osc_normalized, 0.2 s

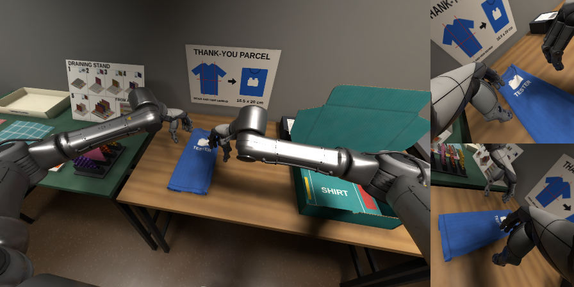R 591 83 932, -6 7 -100, 76 64 0, 64, tips 12 11 134, 25 91 135, 7 91 135, -11 91 131. L 670 248 923, -5 -12 -99, -94 34 0, 64, tips 12 -11 134, 25 -91 135, 7 -91 135, -12 -91 131. Base. Head 10 45. Camera 136 16 1441, 69 12 -71, 18 -98 0

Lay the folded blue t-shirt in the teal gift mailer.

[0.089, 0.054, -0.072, 0.022, 0.016, -0.185, -0.25, 0.000, 0.000, 0.000, 0.000, 0.010, 0.000, 0.000, 0.000, 0.000, 0.000, 0.007, 0.000, -0.015, -0.003, -0.071, -0.026, -0.004, 0.061, -0.25, 0.000, 0.000, 0.000, 0.000, 0.000, 0.000, 0.000, 0.000, 0.000, 0.000, 0.000, 0.000, 0.000, 0.000, 0.000, 0.000, 0.000]
